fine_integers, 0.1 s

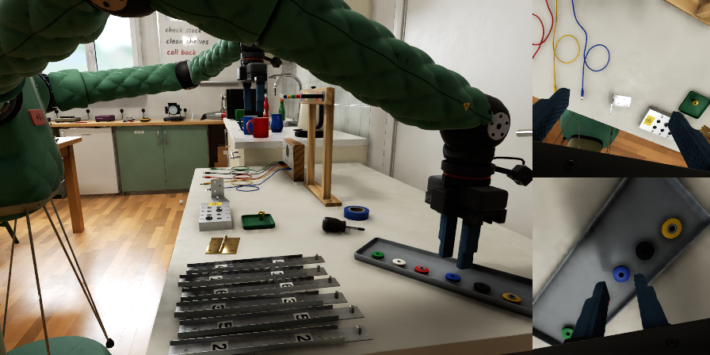R 868 -728 48, 0 0 -100, -15 -99 0, 30. L 730 -117 270, 0 0 -100, 0 -100 0, 110. Camera 414 -1086 294, 34 91 -23, 94 -35 -1
86774,-72802,4801,31325,-2288,-41,2951,73043,-11678,27040,-31394,-7,28,11000

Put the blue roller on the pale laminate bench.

86887,-72804,3225,31313,-2288,-36,2951,73054,-11695,27030,-31404,-7,14,11000
